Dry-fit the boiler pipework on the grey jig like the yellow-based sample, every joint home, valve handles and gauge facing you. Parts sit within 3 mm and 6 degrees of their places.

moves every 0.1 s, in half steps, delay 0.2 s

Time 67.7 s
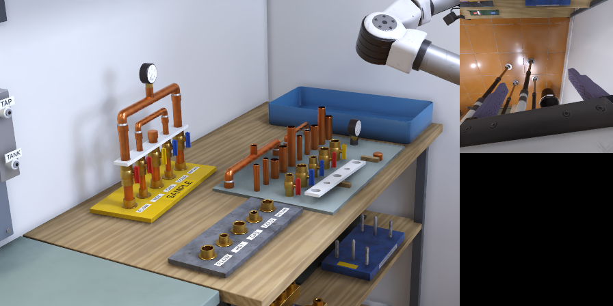C520 R648624708500600499531501595110e577586657

hold
R500494500
R500480500e500482500
R500464500e500464500
R500452500e500454500
R500450500e502452499
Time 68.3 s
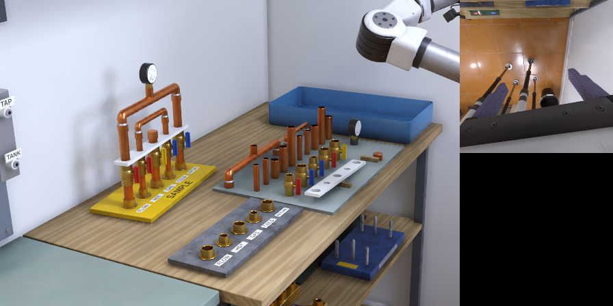C520 R648618708500600499531501595110e577582657

R500456500e500456500
R500462500e500460500
R500470500e498466501
R500484500e498478501
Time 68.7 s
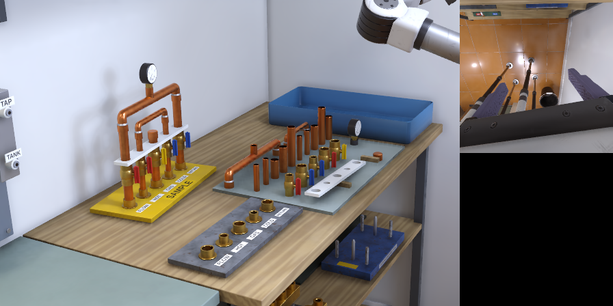C520 R647610708500600499531501595110e577572657

hold
hold
hold
hold
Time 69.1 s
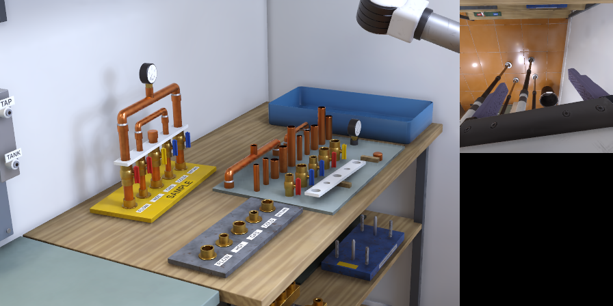C520 R648608708500600499531501595110e577569657

hold
B506503496
B517509489
B530516480
B541521473
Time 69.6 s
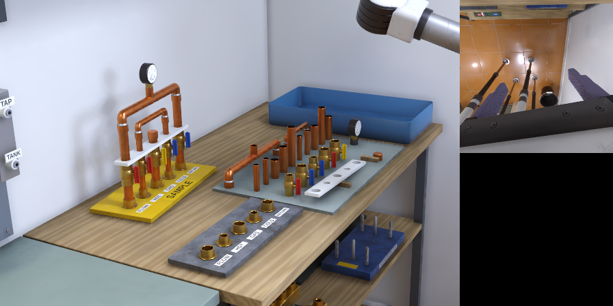C520 R647607709499600499532501595110e575569659

B549525468
B553527465
B554527464
B551526466
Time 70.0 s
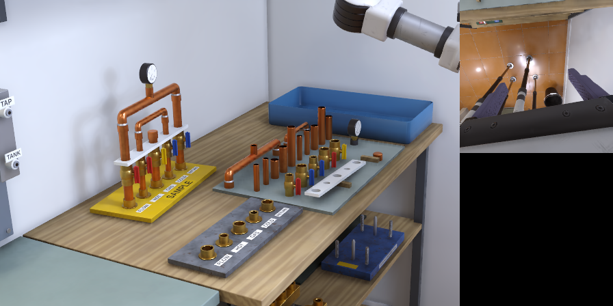C520 R635608711499600499540501592110e558569668

B545523470
B536519475
B525513483
B512506492
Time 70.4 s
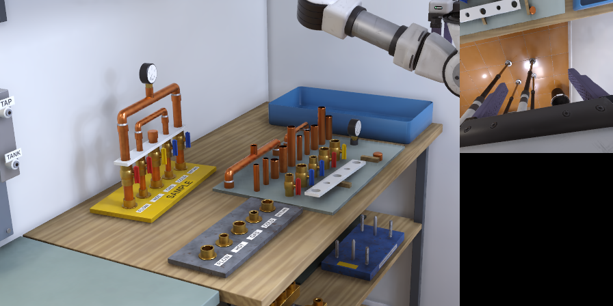C520 R621608715500600499549501587110e542569679

hold
hold
hold
hold
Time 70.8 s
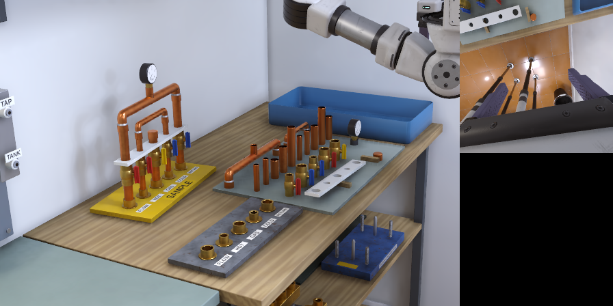C520 R619608716499600499551501586110e540569681

hold
hold
hold
E501503
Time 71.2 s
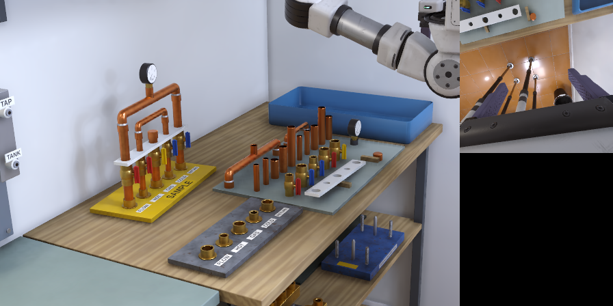C520 R619608716499600499550501586110e540569681

E502508
E502510
hold
hold
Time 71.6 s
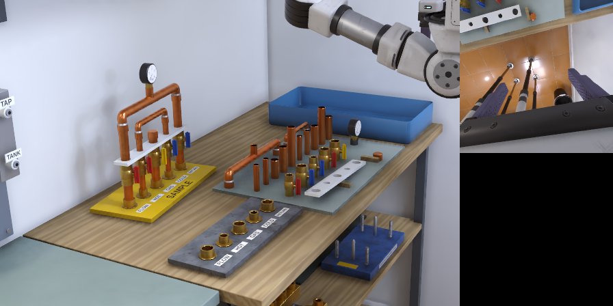C520 R619608716499600499550501586110e540569681

hold
hold
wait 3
R479510500500498500500
R454522503500496500460
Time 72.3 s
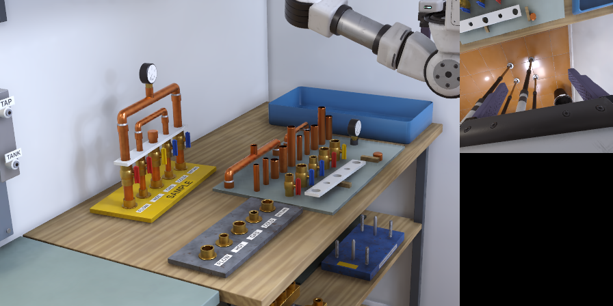C520 R619608716499600499550501586110e540569681

R426534507500492500460e458508431
R407542507500490500460e453508413
R399546506500488500500
R399546506500486500500
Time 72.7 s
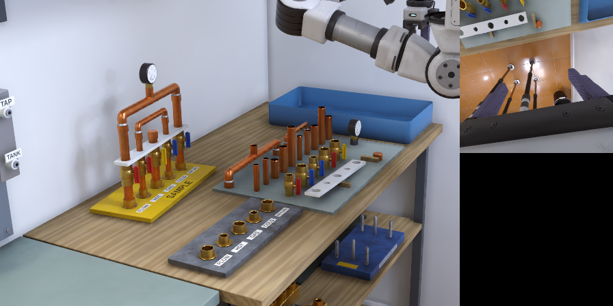C520 R605614717500600499546501589110e532572668

R399546506501486502460
R399546506501486502460
R399546506501484502462
R397546508501484502500
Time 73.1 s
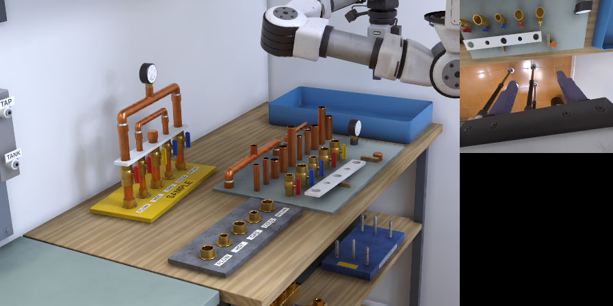C520 R583625718500600500537500593070e524582652

R399546506500484500500
R399546506500484500500
R399546506501486502500
R399546506501486502500
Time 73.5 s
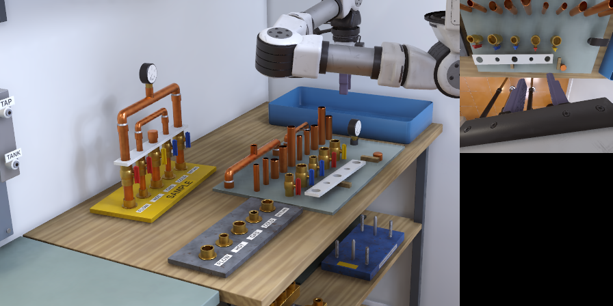C520 R561635719501600500525500597033e522590639

R399548506501486502500
R400548508501486502500
R405548507500488503500
R415548506498490501500
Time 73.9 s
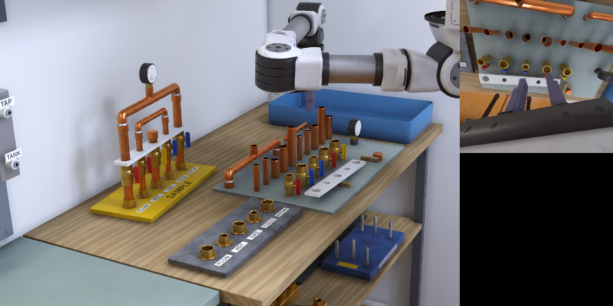C520 R540645720500600500515500599033e521595632

R443542505500494500500
R470532502
R489516502
R498506501501498502500
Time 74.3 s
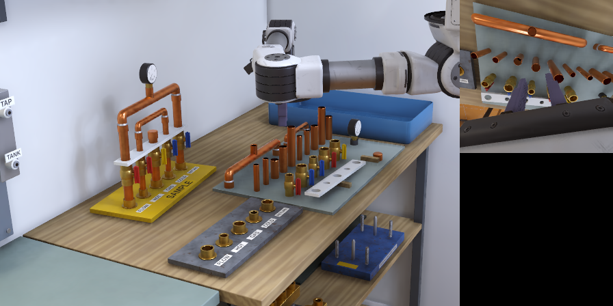C520 R526655720500600499510501599033e521599631

hold
hold
R500498500
hold
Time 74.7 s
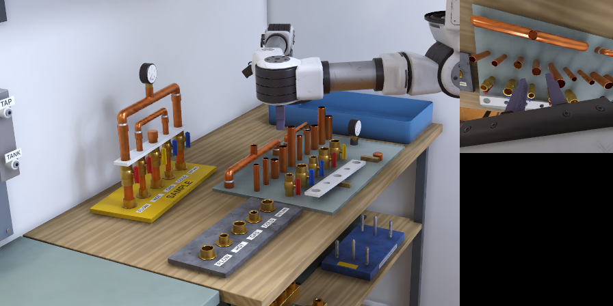C520 R526655720500600500509500600033e521600631

hold
R500498500
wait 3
R507530499499500498500
R510558499e501536502
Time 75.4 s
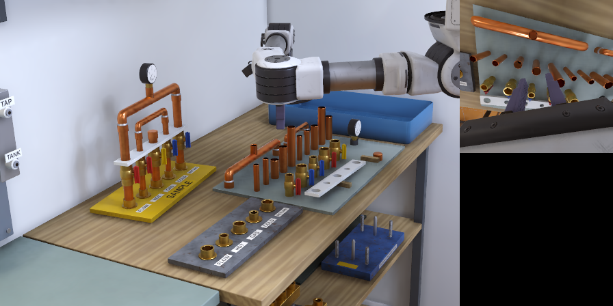C520 R526655720500600500509500600033e521600631

R507576499497500500500
R502576499
R502564499
R502548499
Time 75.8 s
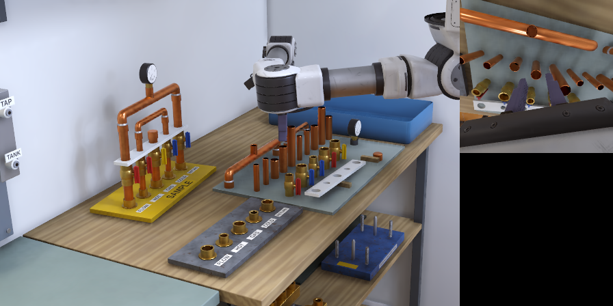C520 R528667720501600498509502600033e522607631

R499526498
hold
R500500500
R500500500500500500466
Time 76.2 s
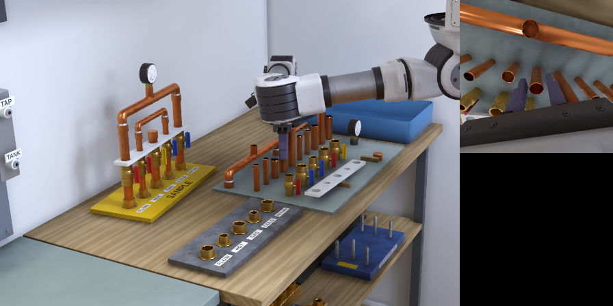C520 R528676720500600498509502600033e522610631

hold
R500500500
hold
hold
hold
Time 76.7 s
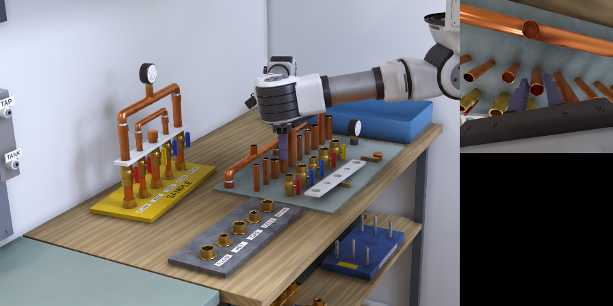C520 R528676720500600498509502600021e522610631

R500496500
R500480500
R502460499
R498438491
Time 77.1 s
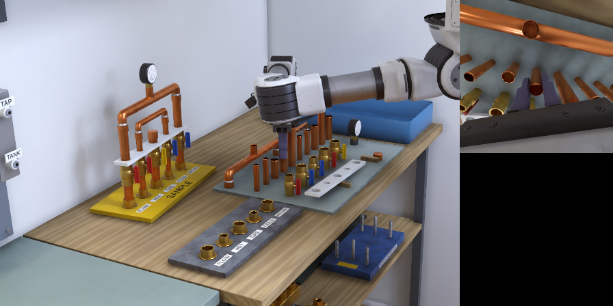C520 R528674720500600498509502600021e522609631

R493426483
R484430461e501472462
R477442438
R468458419
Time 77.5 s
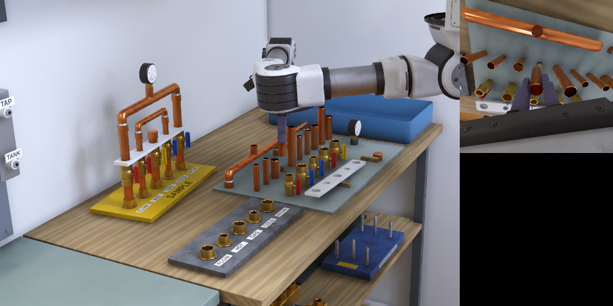C520 R526660716500600498509502600021e522602627

R464474407
R461488401
R461498398
R461504398e534506409
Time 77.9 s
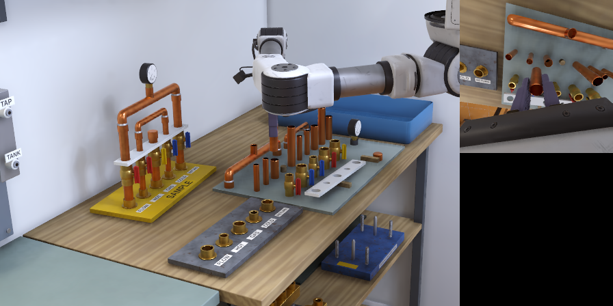C520 R518653693500600499509501600021e525599607

R460506400e540512409
R460508400
R460508400
R461508398
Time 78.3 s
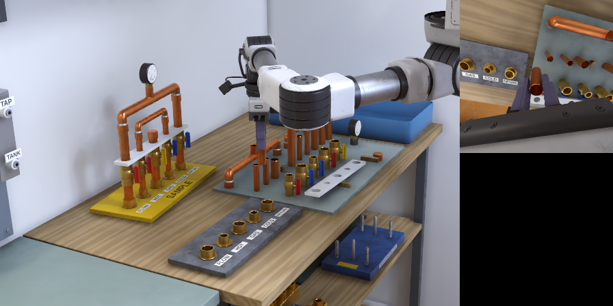C520 R511655674501600499509501600021e534601588

R460506400500498500500
R460506400
R460506400
R460506400e547504451
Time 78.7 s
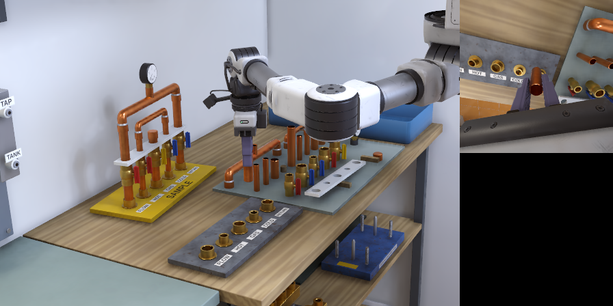C520 R503656652501600499508500600021e544601574

R460506400e542508460
R463506400
R461506398
R460510400
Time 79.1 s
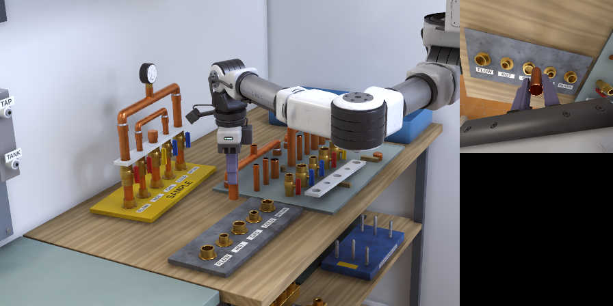C520 R494658628501600500508500600021e554602564

R461510401
R462512405
R467514414
R478518442
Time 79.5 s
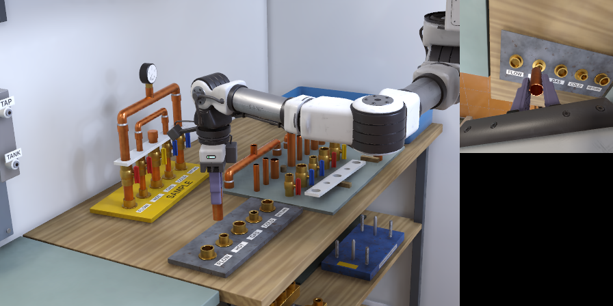C520 R487660609502600500508500600021e561602559

R488520471498500501500
R494512490
R499504496
hold
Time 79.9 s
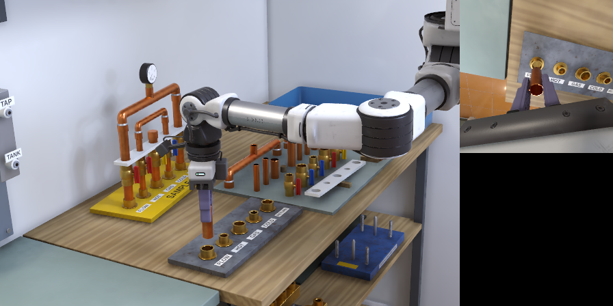C520 R483664601501600499508500600021e562603559

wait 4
R500502503
hold
hold
hold
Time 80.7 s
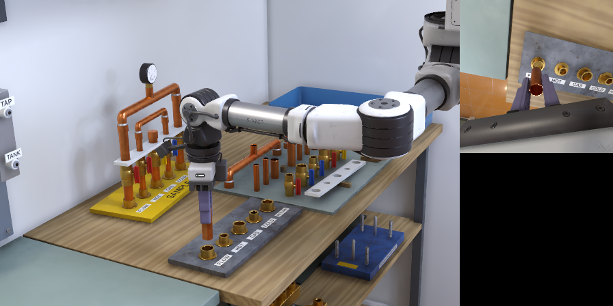C520 R484664601501600499508501600021e562603559

R498518501
R497534505e498526504
R497532505e498526504
R498520501e503514500
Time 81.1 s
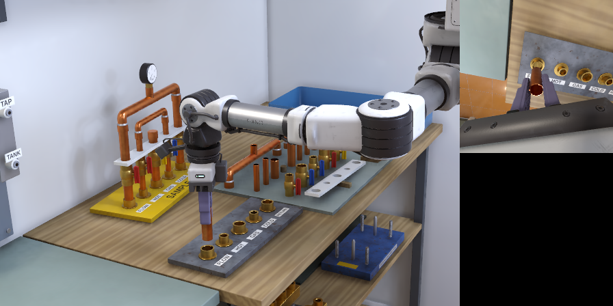C520 R483668601502600499508500600021e562606559

R500514500e500504500
R500516500
R500520500
R500520500
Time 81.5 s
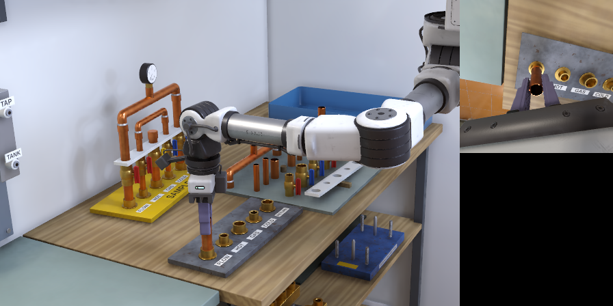C520 R483672602501600499508500600021e561608559

R500512500
hold
hold
R500506500500500500514
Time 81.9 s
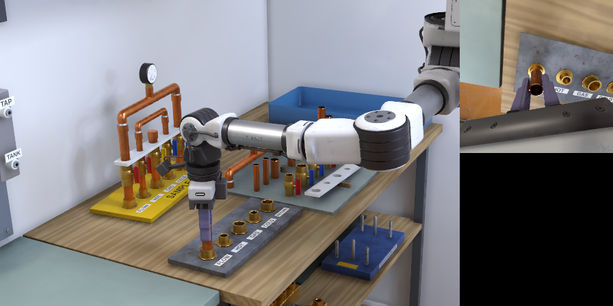C520 R483674602501600499508500600021e561609560

hold
hold
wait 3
R502486499
R500464500
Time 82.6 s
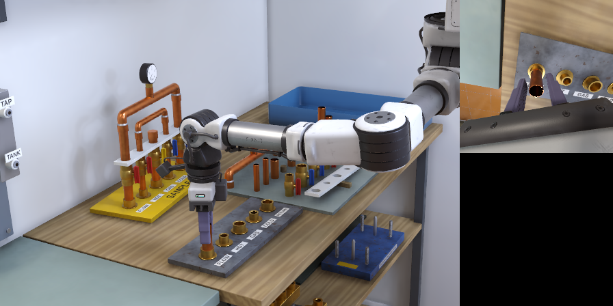C520 R483675602501600499508500600035e561609560

R501444504
R505430512
R510428526
R515436548
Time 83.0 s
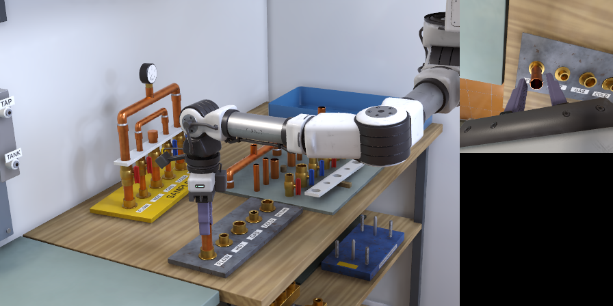C520 R483666602501600499508501600035e561604559

R524454572502500499492
R530474591e475496520
R532490603
R534504606
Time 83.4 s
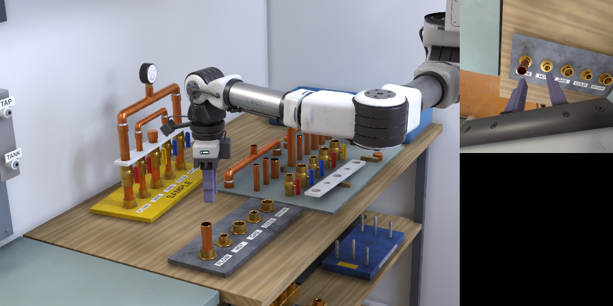C520 R488653617501600500508500600035e558599561

R536514604500502500500
R533516604
R533516604
R534516603
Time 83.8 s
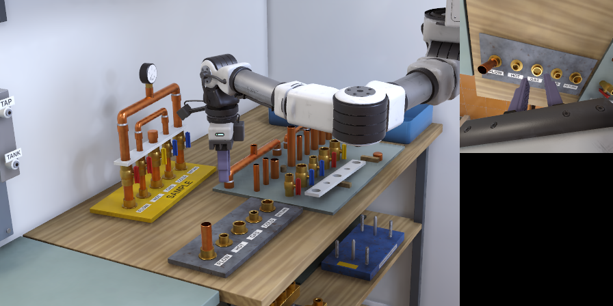C520 R495655640501600499509501600027e549600569

R534518603
R533518604e454520559
R533518604
R533520604
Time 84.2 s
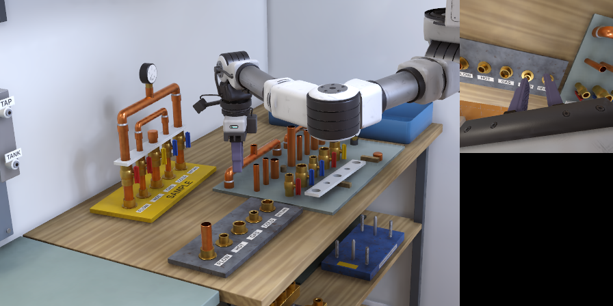C520 R502659662501600499509501600027e539602581

R530520598
R530522591
R524524570
R514526541
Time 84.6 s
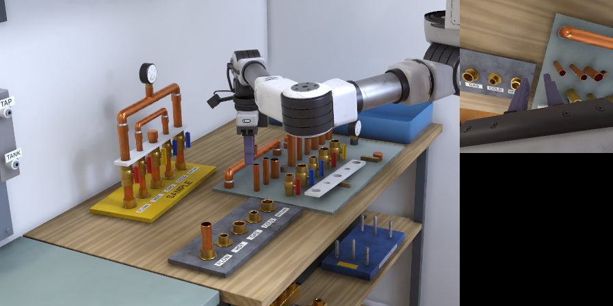C520 R508663683501600499509501600027e529604597

R505520517
hold
hold
hold
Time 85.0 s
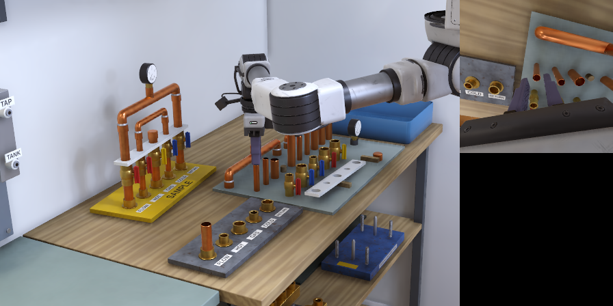C520 R510667689501600499509501600027e528606602

hold
R500526500
R499552498
R499554498
R500540500
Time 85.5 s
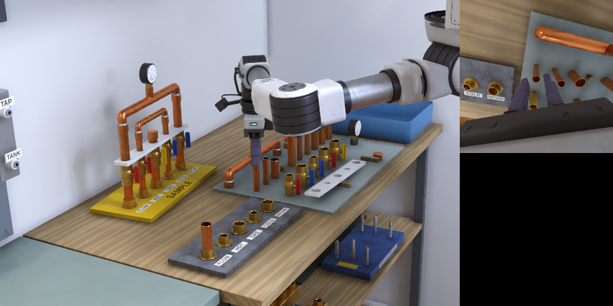C520 R510671689501600499509501600027e528609602

R500520500
R500506500
hold
R500500500500500500473
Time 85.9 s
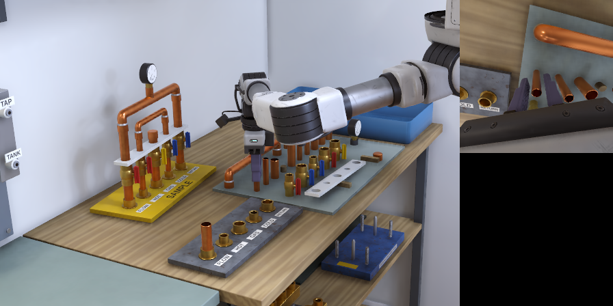C520 R510678689501600499509501600027e528611602

hold
hold
hold
hold
hold
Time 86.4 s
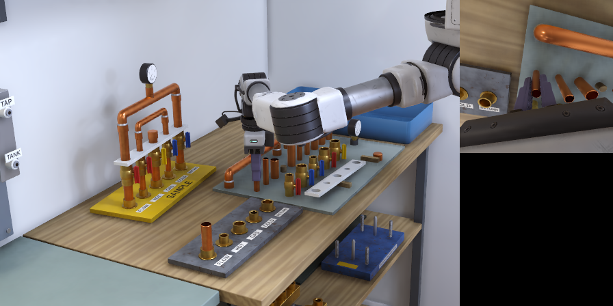C520 R510678689501600499509501600014e528611602

R500496500
R500480500e500498497
R500462497
R495452483
R490454461
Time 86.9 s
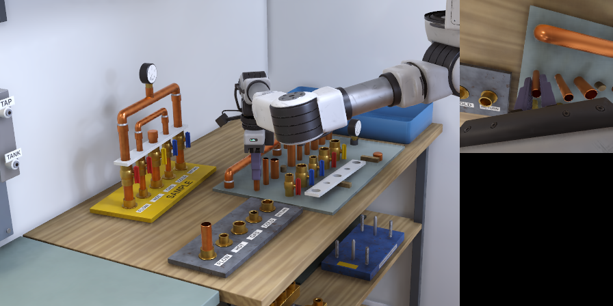C520 R510675689501600499509501600014e528610601

R482464431
R475474408
R473484396e543492422
R471492395e547500427
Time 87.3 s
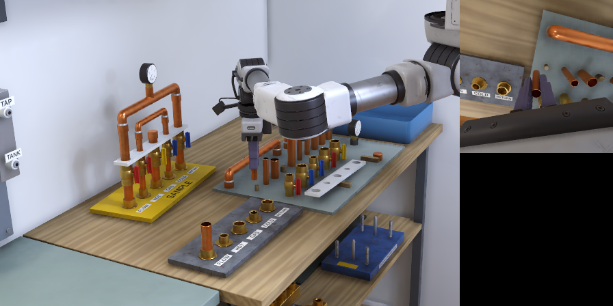C520 R507666678500600499509501600014e533605590

R473498396
R473500396
R471500395
R471500395
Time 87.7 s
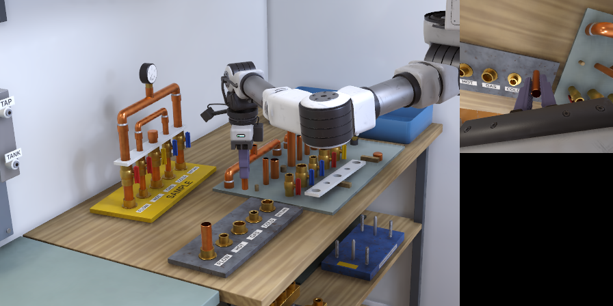C520 R501665653501600500509500600014e544605574

R471500395
R471502398e547500459
R472504402e542504466
R476508412
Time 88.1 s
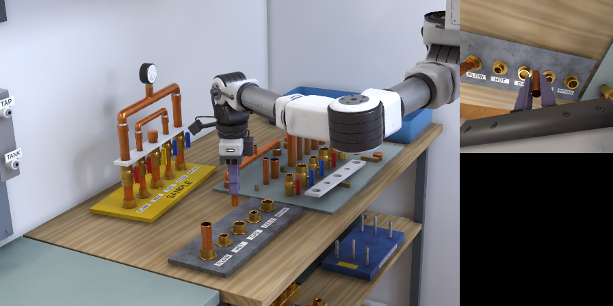C520 R496665633501600500509500600014e555603564

R483514438
R491518465
R497512487
hold
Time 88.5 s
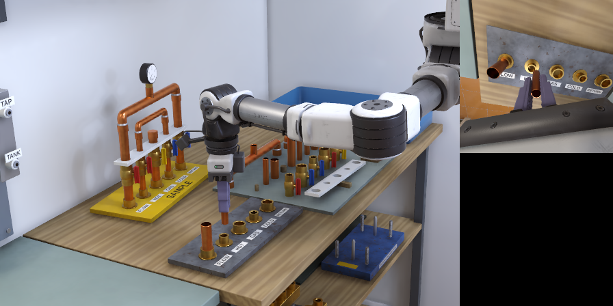C520 R491668616501600500509500600014e561605560

R500500500
hold
R498502501
R498510501
R501518502
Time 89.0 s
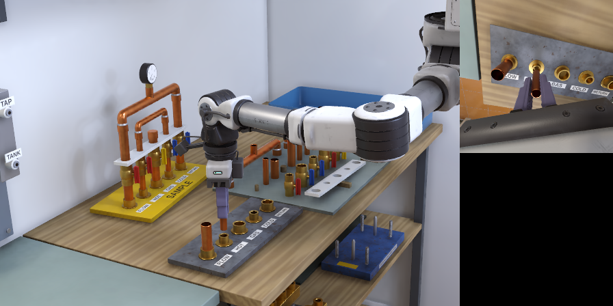C520 R491668616501600500509500600014e561605560

R500518500
R500514500
R500514500
R500518500
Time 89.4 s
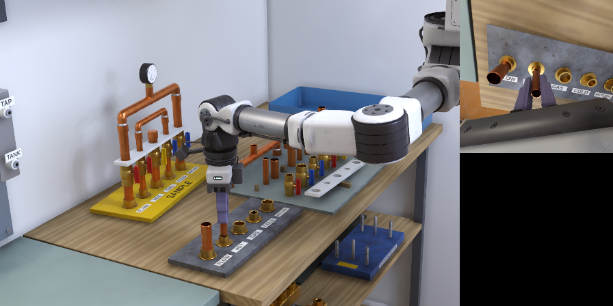C520 R491672616501600500509500600014e561606560

R500520500
R500520500
R500514500
hold
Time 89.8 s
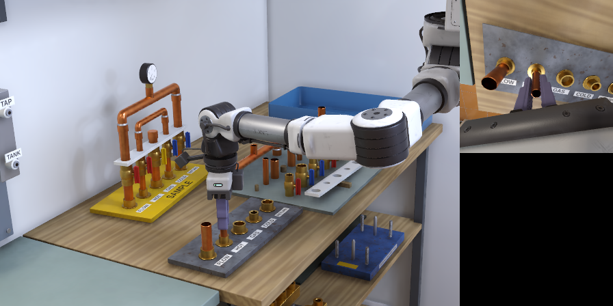C520 R491676616501600500509500600014e560608560

hold
R500506500500498500514
hold
hold
hold
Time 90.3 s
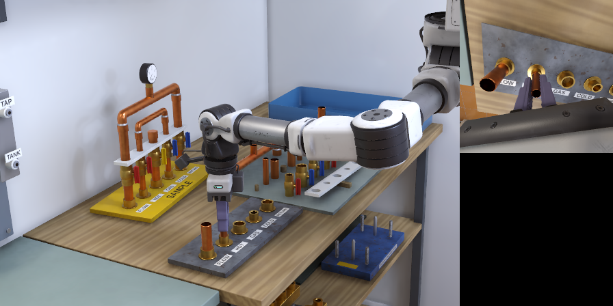C520 R491676616501600500508500600022e561608560

hold
hold
R500486500
R500466500
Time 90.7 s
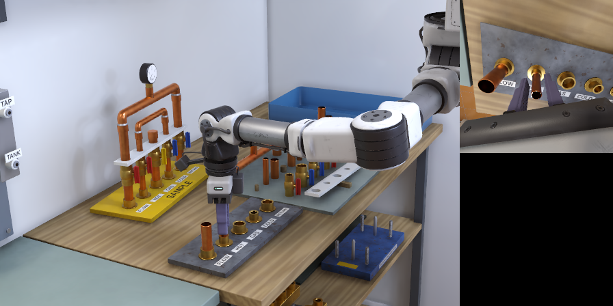C520 R491677616501600500508500600028e561609560

R503444503
R505428509e500472497
R511424525
R521430548
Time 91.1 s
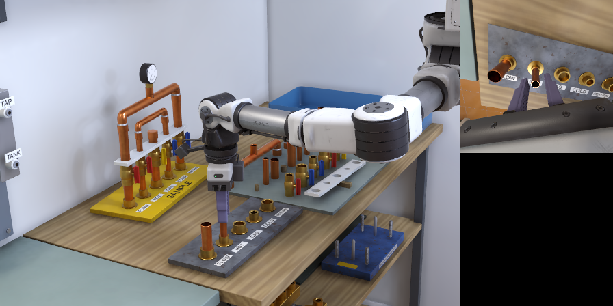C520 R492666616501600500508500600028e561604560

R529444570500502500506
R536460586
R541476595
R543488598
